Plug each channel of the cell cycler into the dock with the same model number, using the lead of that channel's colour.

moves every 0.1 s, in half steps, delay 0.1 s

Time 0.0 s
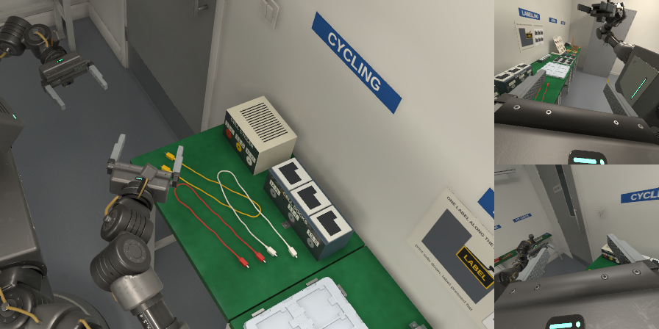C553 R487733438511507599599504489110e516752325 L439773502564507423423506437110e346813562

hold
B499500496
B498500485
B496500469
R500500496 B494500453
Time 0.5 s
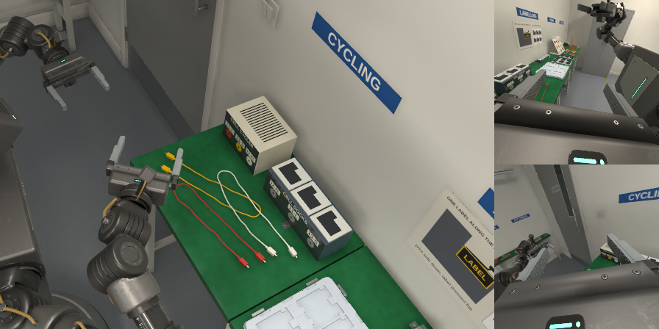C553 R487733435513507599599504486110e514752323 L441773501562507422421506439110e348813563

R501500494 L502498496 B491500441
B490501434
B489501428
L498500498 B490501427
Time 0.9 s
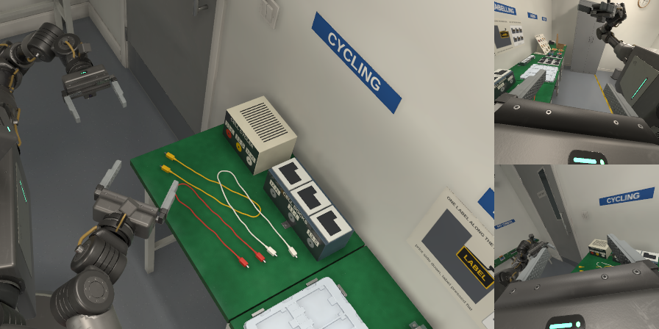C553 R486733415531507595595504469110e494752303 L453773489547507412412506454110e370813566

R500500500 B490501430
B491501435
B492500444
B494500456
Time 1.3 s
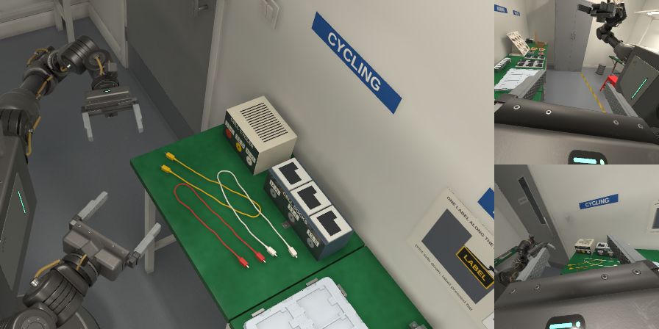C553 R481733394550507587587504450110e465752281 L463773472528507404404506473110e399813565

L500500504 B495500469
R502500504 B497500484
R502500504 L500502504
hold
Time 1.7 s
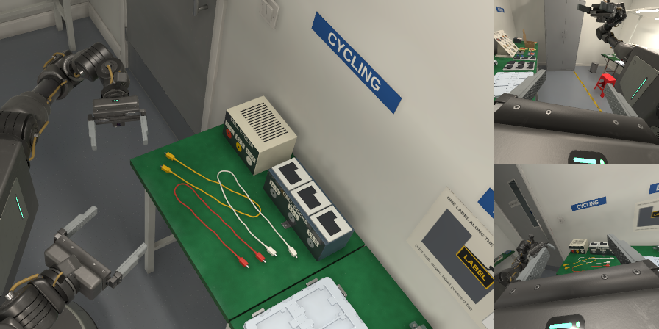C553 R477733386556507582582504444110e450752274 L466773466520507402402506480110e412813563

hold
hold
hold
L524502496502496502460
